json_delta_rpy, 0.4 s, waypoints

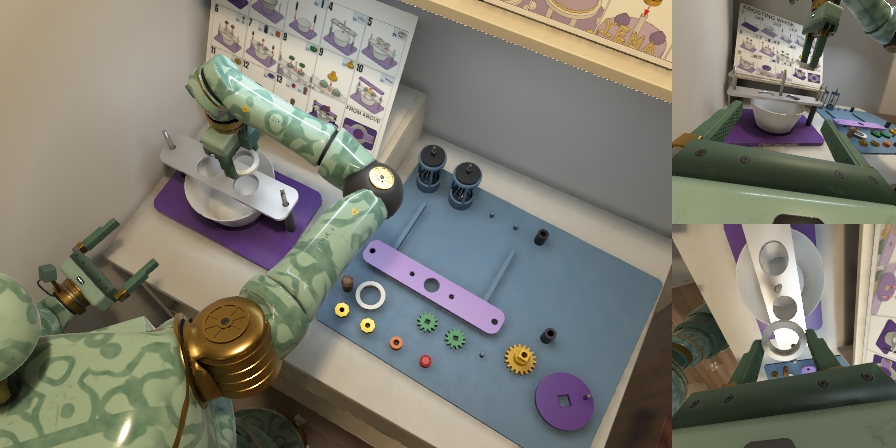R 456 -308 1061, -1 1 -100, 68 -73 -1, 59. L 391 -64 979, 48 -88 4, -88 -48 -1, 110. Base. Camera -190 -333 2025, 43 -9 -90, -29 -96 -4

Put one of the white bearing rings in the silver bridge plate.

{"right": {"position": {"x": 69.4, "y": 57.5, "z": -7.0}, "rotation": {"roll": 0.0, "pitch": -0.5, "yaw": 0.1}, "grip": 0.45}, "left": {"position": {"x": 0.0, "y": 0.3, "z": -0.3}, "rotation": {"roll": 0.0, "pitch": 0.0, "yaw": -0.1}}, "base": {"forward": 0.1, "left": 0.2, "turn_left": 0.0}}
